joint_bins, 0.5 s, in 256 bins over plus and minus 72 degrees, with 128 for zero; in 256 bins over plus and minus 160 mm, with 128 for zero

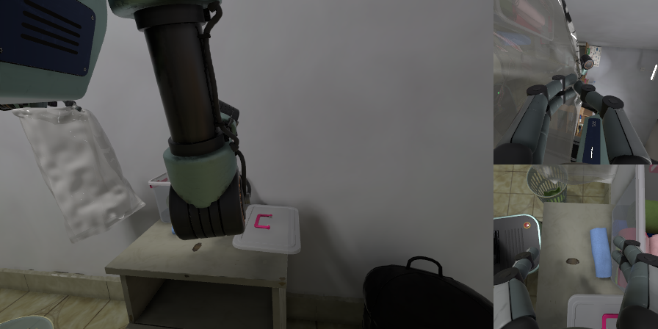R joints 4 3 111 37 -106 19, 442 -128 168, 9 53 -84, 99 -10 4, 111, tips 0 -65 146, 12 63 147, -12 63 147. L joints 21 29 101 107 -93 120, 480 153 402, -2 -97 -25, -1 -25 97, 0, tips 0 5 147, 12 -6 148, -12 -6 148. Torso joints 546. Base. Camera -198 -315 388, 97 1 -23, 0 -100 -6

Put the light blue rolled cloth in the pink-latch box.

131 118 110 104 134 103 226 128 128 128 128 128 128 128 128 128 128 128 128 128 128 128 0 128 128 128 128 128 128 128 128 128 128 128 128 128
